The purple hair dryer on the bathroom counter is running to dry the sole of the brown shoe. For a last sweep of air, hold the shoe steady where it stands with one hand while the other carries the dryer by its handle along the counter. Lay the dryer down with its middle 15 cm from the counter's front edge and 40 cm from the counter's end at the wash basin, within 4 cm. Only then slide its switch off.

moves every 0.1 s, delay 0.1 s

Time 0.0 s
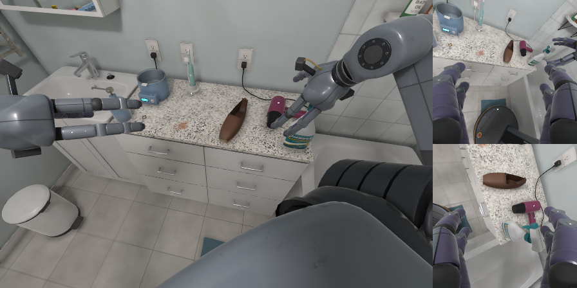C551 R558592362480585549545463582151t522413676i522587676m478587676r478413676e622600262 L442572323548558566587459472152t522588676i522412676m478412676r478588676e385609209

hold
R500498500 L500498500
R500492500e500492500 L500492500e500492500
R500485500e500484499 L500485500e500484499
R500479499e500479500 L500478499e500479500
R500474499e501478504 L500474499e499477503
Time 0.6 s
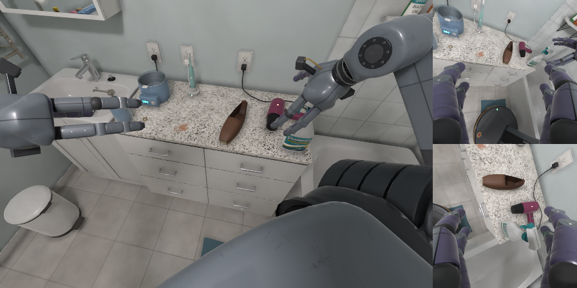C551 R559592362480585549545464582151t522413676i522587676m478587676r478413676e622601262 L442572323548558566587459472152t522588676i522412676m478412676r478588676e384610209

R500474500e501477504 L500475500e499477503
R500479501e500479501 L500479500e500479500
R500480500e500479500 L500479500e500479500
R500478500e500479500 L500478500e499479501
R500478499e500479500 L500479500e500479500
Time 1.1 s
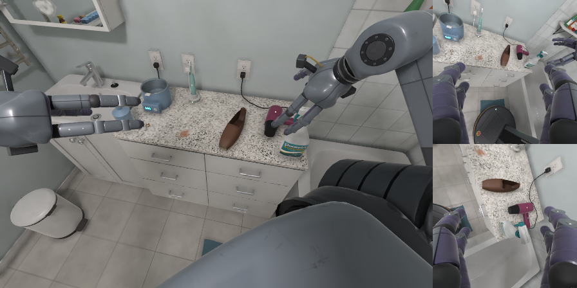C551 R558590362480585549545464582151t522413676i522587676m478587676r478413676e622601263 L442570323548558566587459472152t522588676i522412676m478412676r478588676e384610210

R500479500e500479500 L500480500e500480499
R500481500e500480499 L500481500e500480499
R500483500e499481497 L500483500e501482498
R500488500e498484494 L500488500e502485495
Re498491495
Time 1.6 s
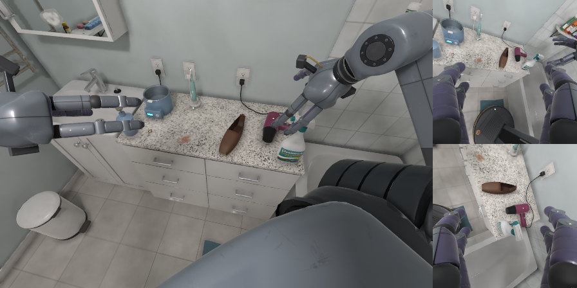C551 R559591362480585549545464582151t522413676i522587676m478587676r478413676e622601263 L442571323548558566587459472152t522588676i522412676m478412676r478588676e384610210

L500499499
hold
hold
hold
R506489508499506503500t500505500i500495500m500495500r500505500 L504504504t500495500i500505500m500505500r500495500
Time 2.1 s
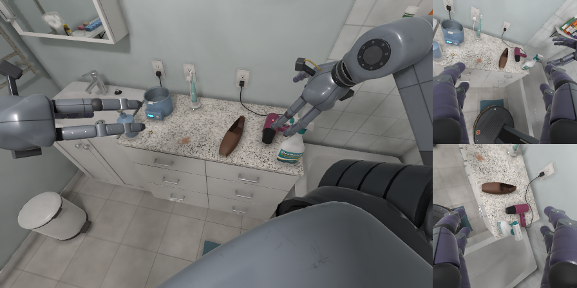C551 R559592362480585549545464582151t522413676i522587676m478587676r478413676e622600261 L442572323548558566587459472152t522588676i522412676m478412676r478588676e385609209

R513479516497513506500t500512500i500488500m500488500r500512500 L509508507500500501500t500488500i500512500m500512500r500488500
R516478521497515507500i500489500m500489500 L513511511500501502500t500488500i500512500m500512500r500488500
R518481523497516507500t500509500i500489500m500489500r500511500 L515514514500501502500t500491500i500511500m500511500r500489500
R519484523497517507500t500506500i500489500m500489500r500511500 L516516514501501503500t500494500i500511500m500511500r500489500
R519487522497517506500t500505500i500489500m500489500r500511500 L517516514501501503500t500495500i500511500m500511500r500489500
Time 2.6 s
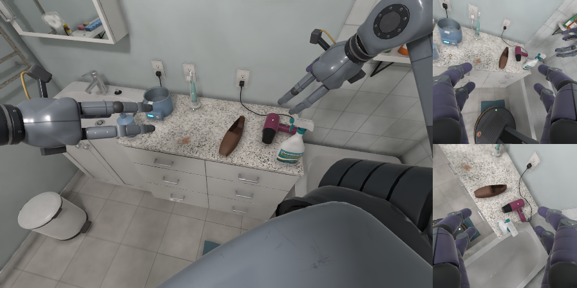C551 R566583371482585549567474569128t522426676i522573676m478573676r478427676e624596272 L448578328548559565588461471127t522574676i522427676m478427676r478573676e386610212

R518489521497516506500t500505500i500489500m500489500r500511500 L517516514500501503500t500495500i500511500m500511500r500489500e507506513
R518492521497516507500t500507500i500489500m500489500r500511500 L518516514500501503500t500493500i500511500m500511500r500489500
R519495521497517507500t500508500i500489500m500489500r500511500 L518517515501501503500t500492500i500504500m500504500r500496500
R519496521497517507500t500509500i500489500m500489500r500511500 L518517515501501503500t500492500i500505500m500505500r500495500
R518497520497516507500t500509500i500489500m500489500r500511500 L517517514500501503500t500491500
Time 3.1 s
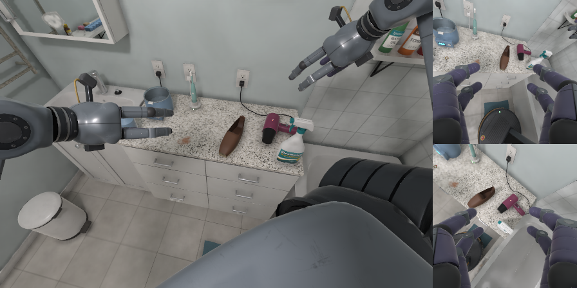C551 R576578383486587548588489546100t522437676i522556676m478556676r478444676e626591282 L458588337545561565589467469103t522563676i522441676m478441676r478559676e389612219

R518499519497516507500t500509500i500489500m500489500r500512500 L517516514500501503500t500501500i500506500m500506500r500494500
R518500519497517507500t500509500i500488500m500488500r500512500 L516517514501502503500t500492500i500519499m500519499r500481499
R518501519498517507500t500509500i500495500m500495500r500505500 L517517515501502503500t500497500i500501500m500501500r500499500e510505512
R517502519498516506500t500511500i500495500m500495500r500505500 L517517515501501503500t500489499i500509499m500509499r500491499e511505513
R517504518497516506500t500512500i500496500m500496500r500503500 L517517514500501504500t500501500i500491500m500491500r500510500e510504513
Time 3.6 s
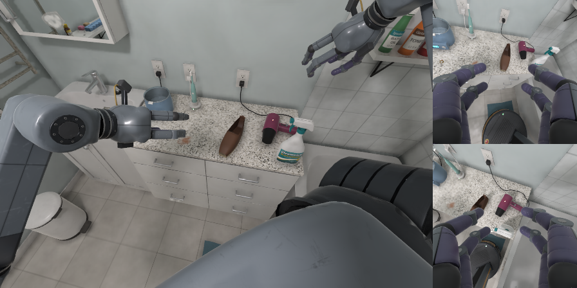C551 R586578394489588546599504516071t522451676i522542676m478542676r478459676e626588288 L467597345544564564590472466084t522554676i522452676m478452676r478548676e393614226

R516507518497517507500t500502499i500493499m500493499r500507499 L517517514500501504500i500493500m500493500r500507500
R515510517497517507500t500509498i500482496m500482496r500518496 L517518515501501503500
R513512516497516507500t500504499i500495499m500495499r500505499 L517518515501502503500
R512514515497516507500t500512499i500490498m500490498r500510498 L516518514501502504500
R511517513497517507500t500499501i500510502m500510502r500490502 L516517514501501504500
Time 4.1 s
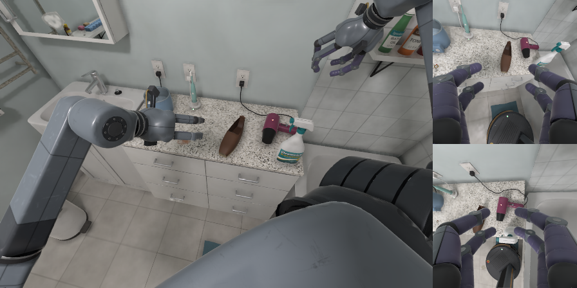C551 R594584404491590543597518484047t522463675i522529674m478529674r478471674e626585292 L476607354541566563591479463091t522555676i522445676m478445676r478555676e398615233

R510519512497517507500 L516518514500501504500
R509519511498516507500 L516518514500501503500
R508520511497516507500 L516518514501501503500e513504511
R507521510497517507500i500501500m500501500r500499500 L516518514501502504500e514504511
R506522509497517507500 L516518514501502504500
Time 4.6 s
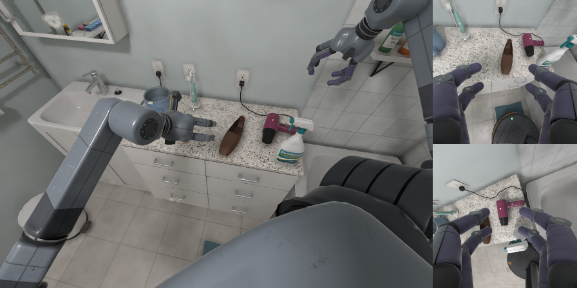C551 R600594411491591540584528453057t522462676i522538676m478538676r478462676e625586294 L485618362538569562591486461092t522555676i522445676m478445676r478555676e404616240

R505523507497516507500 L516519514501501504500
R505523507497516507500 L515519514500501503500
R504523507497516507500 L515519514500501503500
R503524507497516507500 L515519514501501503500
R503525506497517507500 L515519514501502503500
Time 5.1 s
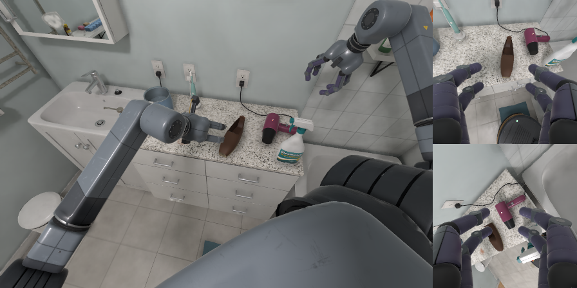C551 R602607415491593536561534428057t522462676i522538676m478538676r478462676e624588295 L494628370534571561591492458092t522555676i522445676m478445676r478555676e410616247

R503525505497517507500e499503499 L515520514501502503500
R503525505497516507500 L514520514501501503500
R502525505497516507500 L514520513501501503500
R502526505497516507500 L513520513500501503500e516501509
R501527505497516507500 L513521513500501503500
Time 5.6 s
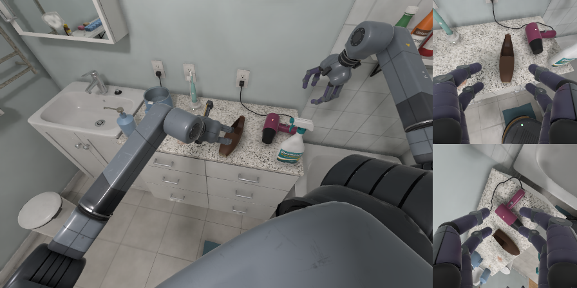C551 R604622418489594533530535411057t522462676i522538676m478538676r478462676e623590295 L501640378532572561590498456092t522555676i522445676m478445676r478555676e417615254

R501528505497516507500 L513521513501501503500
R501529504497516507500 L512521513501501503500
R501530503497517507500 L511521512500501503500
R500530503497517507500 L509519511501501502500
R500532503497516507500 L508518510501501502500
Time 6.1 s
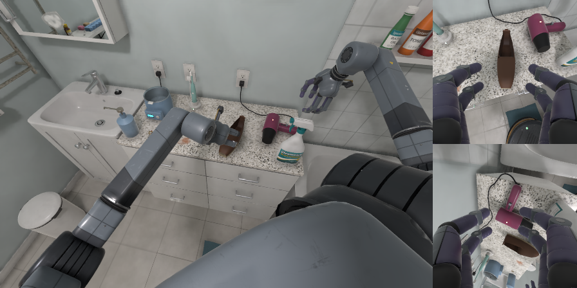C551 R604638421487594530496530405057t522462676i522538676m478538676r478462676e620594296 L508651385529574561589503454092t522555676i522445676m478445676r478555676e426614259

R500533504497516507500 L507518509
R500535503497515507500 L506516508e512501503
R499535503498514506500 L504515507e511502502
R499533502499508503500 L504513506e507499503
R499527502500503501500 L502512504e502496505
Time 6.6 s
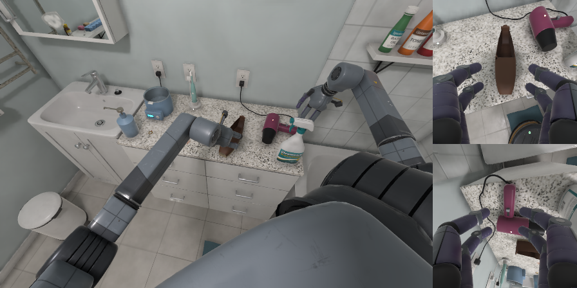C551 R604657422483594529467522408057t522462676i522538676m478538676r478462676e616600297 L511661390528574561588505453092t522555676i522445676m478445676r478555676e432614262

R499515501 L501506502
hold
R500499499
hold
hold
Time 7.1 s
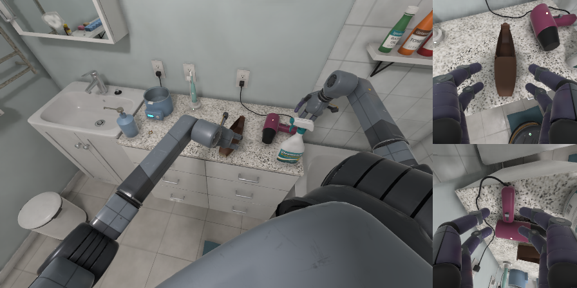C551 R604663423483594529466522409057t522462676i522538676m478538676r478462676e615602297 L512663391528574561588505453092t522555676i522445676m478445676r478555676e432613263

L500500500500500501500
Le497496503
Le491490507
Le488485510
R499499500 Le487482511
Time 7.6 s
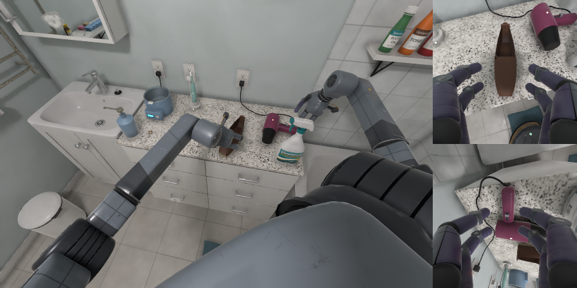C551 R604663423483594529466522409057t522462676i522538676m478538676r478462676e615602297 L512663391527574561588506453092t522555676i522445676m478445676r478555676e431611265

Le488481511
Le489481511
L500500500e491480511
R500500500 Le492480511
R498509502 L502508505
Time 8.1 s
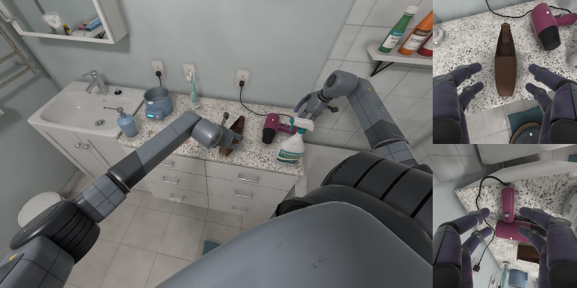C551 R604663423483594529466522409057t522462676i522538676m478538676r478462676e615602297 L512663391527574561588506454092t522555676i522445676m478445676r478555676e425601271

R495523504 L504520511
R494532506500499500500e489510506 L507529514
R495534507 L507531515
R496531505 L505530512
R497526503 L504525508
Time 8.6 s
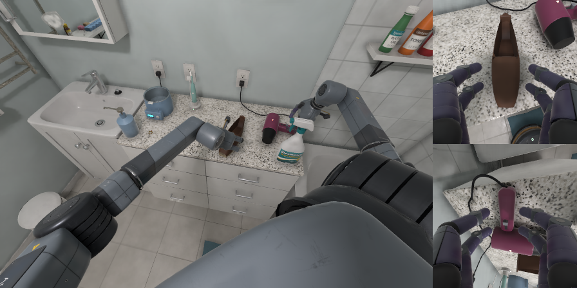C551 R601677425483594529467522408057t522462676i522538676m478538676r478462676e611605300 L514676397528575560588505453092t522555676i522445676m478445676r478555676e433600274

R497520502 L502519505
R498515501 L502515503
R499509500 L500509502
L501504500
hold
